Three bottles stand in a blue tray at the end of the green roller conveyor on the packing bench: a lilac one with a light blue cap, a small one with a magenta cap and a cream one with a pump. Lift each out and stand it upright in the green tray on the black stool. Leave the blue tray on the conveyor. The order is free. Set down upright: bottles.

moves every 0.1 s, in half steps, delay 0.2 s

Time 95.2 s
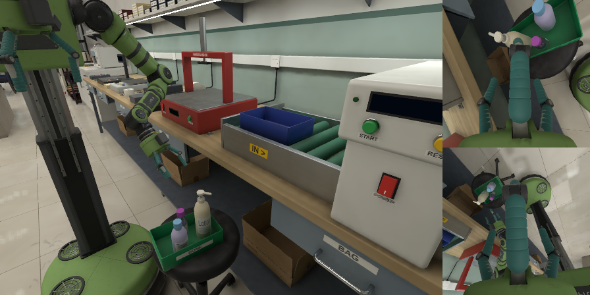C525 R416516357500600500421500439102e349464340 L455603420555577467423532445084e432532503

done
